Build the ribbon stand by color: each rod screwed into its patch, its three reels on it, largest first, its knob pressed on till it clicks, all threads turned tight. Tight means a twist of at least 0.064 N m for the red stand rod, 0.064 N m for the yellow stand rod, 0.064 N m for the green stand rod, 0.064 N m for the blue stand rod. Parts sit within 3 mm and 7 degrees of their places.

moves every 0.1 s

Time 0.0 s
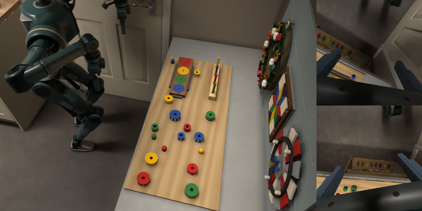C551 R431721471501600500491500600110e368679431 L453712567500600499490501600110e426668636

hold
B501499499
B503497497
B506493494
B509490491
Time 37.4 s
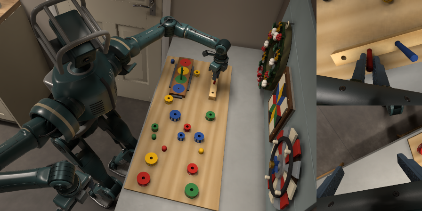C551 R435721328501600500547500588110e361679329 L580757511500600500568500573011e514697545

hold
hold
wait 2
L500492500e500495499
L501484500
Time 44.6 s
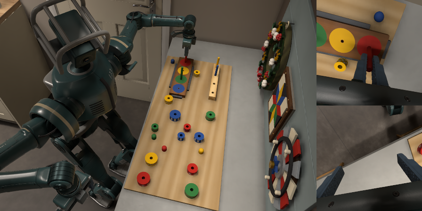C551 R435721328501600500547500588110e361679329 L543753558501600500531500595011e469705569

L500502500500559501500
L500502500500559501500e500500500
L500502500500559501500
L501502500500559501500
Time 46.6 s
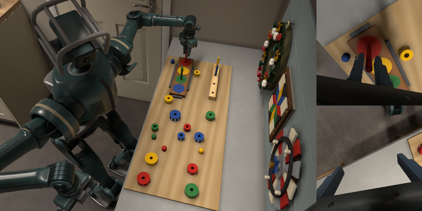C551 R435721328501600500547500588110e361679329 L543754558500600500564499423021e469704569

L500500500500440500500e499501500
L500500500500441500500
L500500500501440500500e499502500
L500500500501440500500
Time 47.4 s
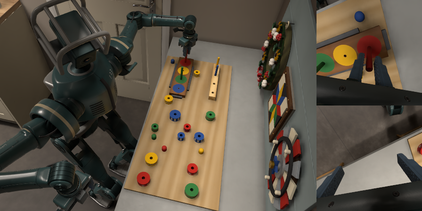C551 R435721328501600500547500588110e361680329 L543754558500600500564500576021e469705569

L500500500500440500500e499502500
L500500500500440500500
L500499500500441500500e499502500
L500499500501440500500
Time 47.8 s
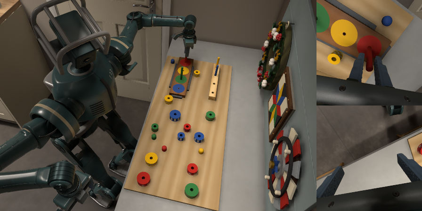C551 R435721328501600500547500588110e361680329 L543753558500600500482500598021e470705569

L500500500501441500500e501504499
L500500500500441500500
L500500500500441499500
L500501500500441500500e500502500
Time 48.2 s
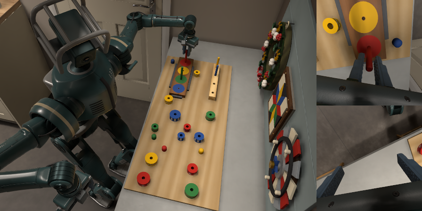C551 R435721328501600500547500588110e361679329 L543754558500600500414500550021e470706569

L500500499500441500500
L500500500500440500500
L500499500501440499500e499502500
L500500500501445499479
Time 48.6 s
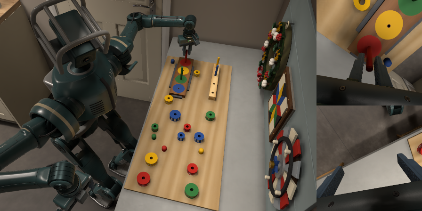C551 R435721328501600500547500588110e361679329 L543753558500600500406500466020e470706569

L500500500500465500500
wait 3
L500500500500500500500
hold
hold
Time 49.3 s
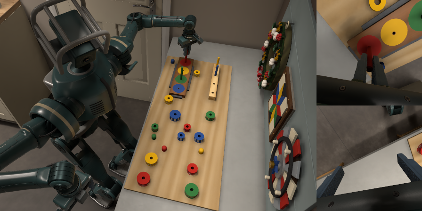C551 R435721328501600500547500588110e361679329 L543754558500600500415500447011e470706569

L500500500500524500500
L500500500500549500500e500500500
L500500500500558500500
L500500500499559500500e500500500
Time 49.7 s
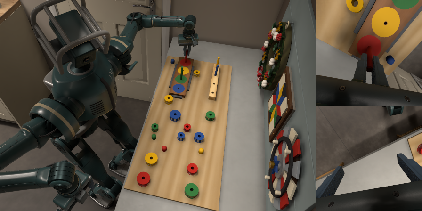C551 R435721328501600500547500588110e361679329 L543754558500600500400500501011e469706569

L500500500499559501500
L500500500500559501500e500500500
L500500500500559501500
L500500500500559501500
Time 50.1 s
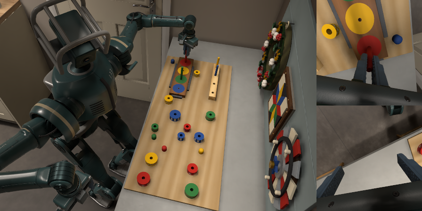C551 R435721328501600500547500588110e361679329 L543754558501600500428500569011e469706569

L500500500500560501500e500499500
L500500500500559501500
L500500500500560501500
L500501500500559501500e500500500
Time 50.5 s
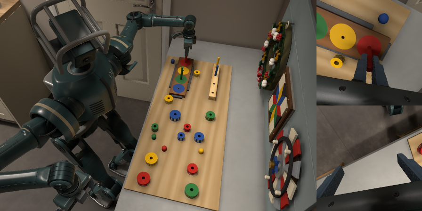C551 R435721328501600500547500588110e361679329 L543754558500600500517500598011e469705569

L500501500500560501500
L500501500500559500500
L500501500500560500500e500499500
L500500500500559501500
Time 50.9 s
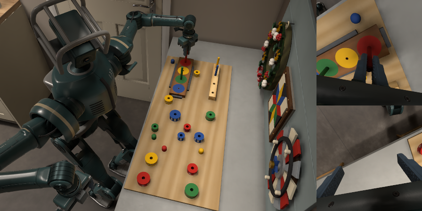C551 R435721328501600500547500588110e361679329 L543754558501600499581500559011e469705569

L500500500501559501500e501499500
L500500500500560500500
L500500500500559500500e499501500
L500500499500559500500
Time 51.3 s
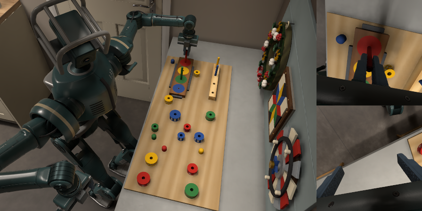C551 R435721328501600500547500588110e361679329 L543754558500600500594500465011e469704569

L500500499500559500500
L500500500500560501500e500500500
L500500500500560501500
L500500500500555500510
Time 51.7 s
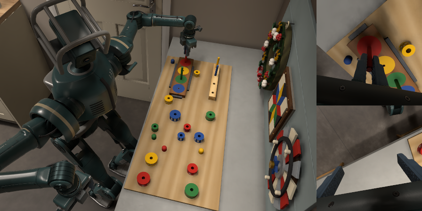C551 R435721328501600500547500588110e361679329 L543754558500600500534500406011e469704569

L500500500500535500500
hold
hold
L500500500500496500500
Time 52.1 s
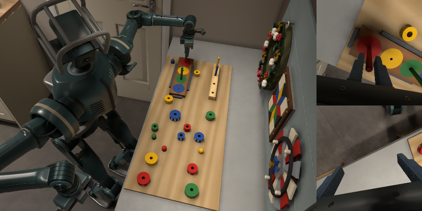C551 R435721328501600500547500588110e361679329 L543754558500600500503500400021e469703569

L499500500500476500500e499502500
L499500500500454500500
L500500500500443500500e500502500
L501500500500441500500
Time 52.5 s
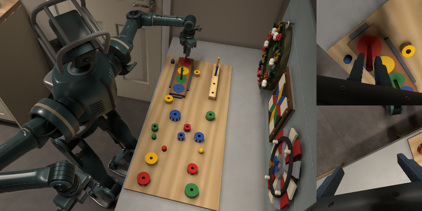C551 R435721328501600500547500588110e361679329 L543754558500600500555500417021e469704569

L500500500500440500500e500502500
Re499496501 L500500500500441500500
L500500500500441500500e502504499
L500500500501441500500
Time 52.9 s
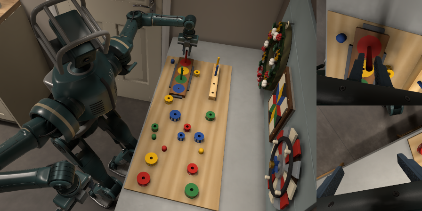C551 R435721328501600500547500588110e361678329 L543754558500600500599500489021e469704569

L500501500501441500500
L500500500500440500500e500501500
L500499500500441500500
L500500500500440500500
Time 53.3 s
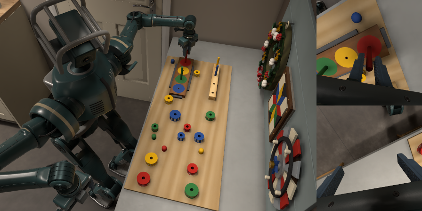C551 R435721328501600500547500588110e361679329 L543754558500600500572500570021e469705569

L500500500500441500500e499502500
L500500500500440500500
L500500500500441500500e499502500
L500500500501441500500
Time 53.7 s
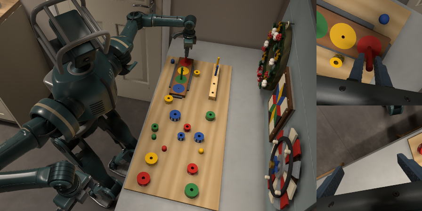C551 R435721328501600500547500588110e361679329 L543754558500600500504500600021e470705569

L500500500501440500500e499502500
L500500500500441499500
L500500500500441499500e499503500
L500500500500441500500
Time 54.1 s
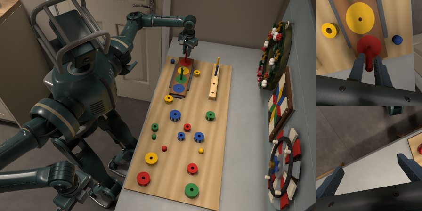C551 R435721328501600500547500588110e361679329 L543754558500600500419500559021e469706569

L501500500500440500500e502504499
L500499500500440500500
L500500500500441500500
L500500500500444500479
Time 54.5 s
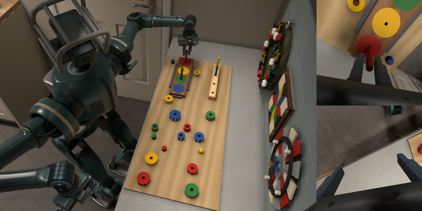C551 R435721328501600500547500588110e361678329 L543754558500600500401500487021e470706569

L500500500500465499500e500502500
L500500500500487500500
hold
hold
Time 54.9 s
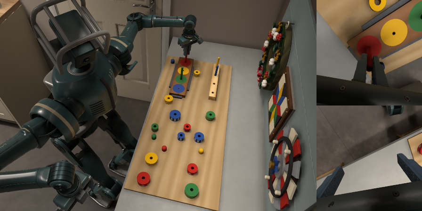C551 R435721328501600500547500588110e361679329 L543754558500600499415500447011e470707569

hold
L500500500500524500500
L500500500500549500500e500500500
L500501500500559500500
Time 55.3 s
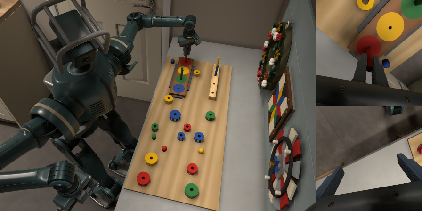C551 R435721328501600500547500588110e361679329 L543754558500600500402500480011e470706569

L500501500500558500500
L500501500500560500500e500499500
L500501500500559500500
L500501500500559500500
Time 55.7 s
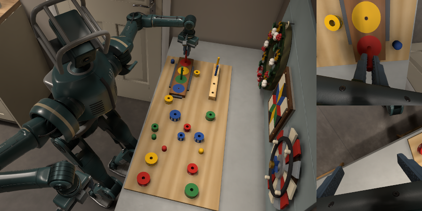C551 R435721328501600500547500588110e361679329 L543754558500600500415501553011e469706569

L500501500500559501500e501499500
L500501500500560501500
L500501500500560500500e500501500
L500501500500560500500
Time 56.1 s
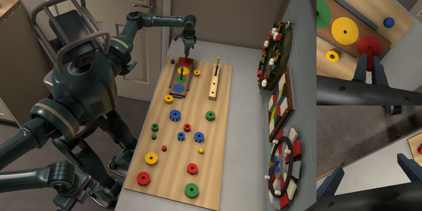C551 R435721328501600500547500588110e361679329 L543754558501600500496500600011e469705569

L500501500500559501500
L500501500500560501500e500499500
L500501500500559500500
L500501500500559500500
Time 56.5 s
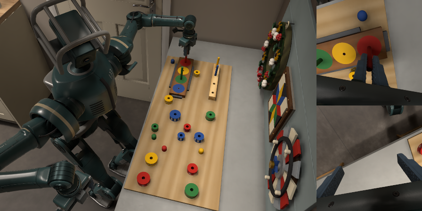C551 R435721328501600500547500588110e361679329 L543754558500600500566500575011e469705569

L500501500500560501500e500499500
L500501500500560501500
L500501500500559500500e500500500
L500501500500559500500
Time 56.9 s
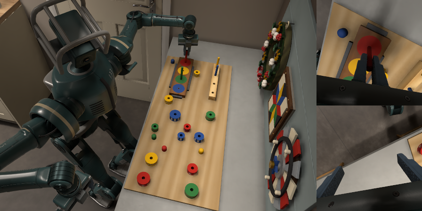C551 R435721328501600500547500588110e361679329 L543754558500600500600500498011e469704569

L500501500500560501500e500500500
L500501500500560501500
L500501500500559500500e499501500
L500501500500559500500
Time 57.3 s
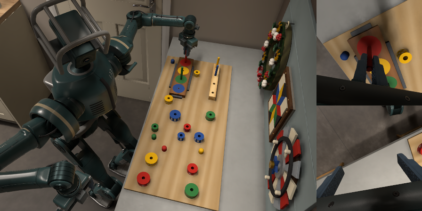C551 R435721328501600500547500588110e361679329 L543754558500600500562500422011e469704569

L500501500500555501510
L500501500500536501500
hold
hold
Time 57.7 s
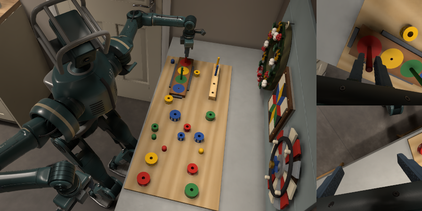C551 R435721328501600500547500588110e361679329 L543754558500600500503500400021e470703569

L500500500500496500500
L500500500500476500500e498504500
L500500500500454499500
L500500500500443499500
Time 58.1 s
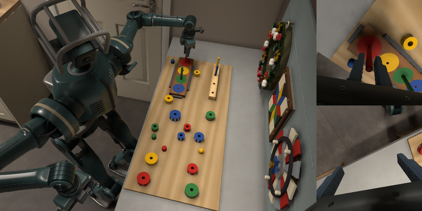C551 R435721328501600500547500588110e361679329 L543754558500600500537500407021e469704569

L500500500500441500500e499502500
L500500500500440500500
L500500500500441500500
L500500500501441500500e500501500
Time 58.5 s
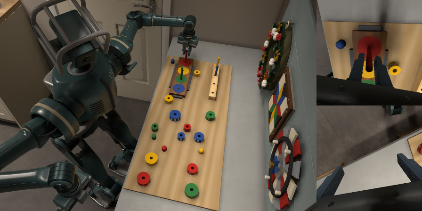C551 R435721328501600500547500588110e361679329 L543754558500600500595500468021e469704569

L500499500500441500500
L500499500500441500500e500502500
L500500500500441500500
L501500500500441500500e502504499
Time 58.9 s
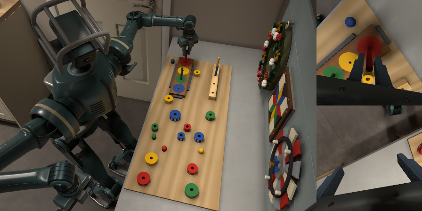C551 R435721328501600500547500588110e361679329 L543754558500600500586500551021e469704569

L500500500500440500500
L500500500500441500500
L499501500500441500500e500501500
L500500500500441500500
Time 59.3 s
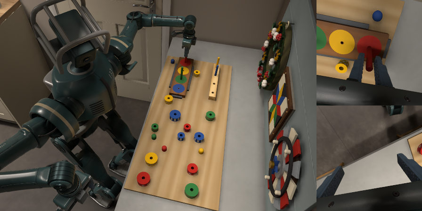C551 R435721328501600500547500588110e361679329 L543754558500600500516500599021e469705569

L500500500500440500500
L500500500501441500500e500501500
L500500500501440500500
L500500500500440500500e502504499
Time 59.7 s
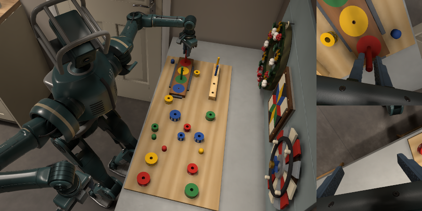C551 R435721328501600500547500588110e361679329 L543754558500600500434500575021e470705569

L500499500500441499500
L500500500500441499500
L500500500500440500500e500502500
L501500500500441500500
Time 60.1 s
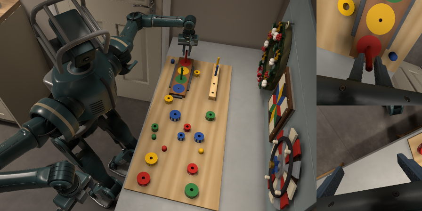C551 R435721328501600500547500588110e361678329 L543754558500600500400500497021e469706569

L500500500500445500479
L500500500500465500500e499502500
hold
L500500500
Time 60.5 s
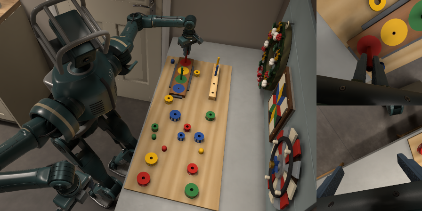C551 R435721328501600500547500588110e361679329 L543754558500600500415500447011e470707569

hold
hold
L500501500500524500500
L500501500500548500500
L500502500500559500500e500500500
